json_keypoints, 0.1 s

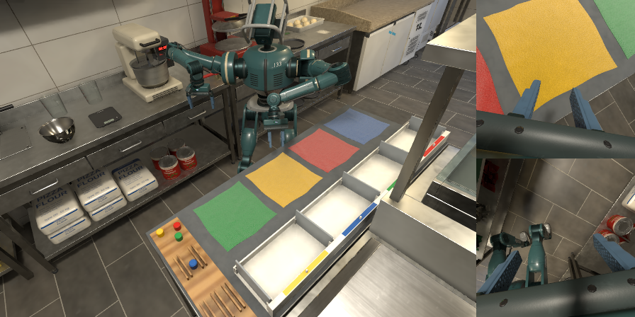R 311 -322 184, 0 0 -100, 0 -100 0, 110. L 501 83 91, 56 9 -82, 17 -99 1, 46. Base. Camera 1490 147 876, -73 -19 -65, -18 98 -9
{"right": {"points": [311.3, -322.1, 303.8, 311.4, -257.2, 183.8, 311.4, -387.2, 183.9]}, "left": {"points": [433.3, 72.1, 189.4, 506.7, 50.6, 91.1, 495.4, 115.9, 90.8]}, "base": [0.0, 0.0, 0.000]}

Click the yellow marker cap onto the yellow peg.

{"right": {"points": [311.8, -322.6, 303.5, 311.8, -257.6, 183.5, 311.7, -387.6, 183.5]}, "left": {"points": [433.7, 71.7, 189.2, 507.0, 50.3, 90.8, 495.7, 115.6, 90.5]}, "base": [14.1, -11.7, 0.000]}
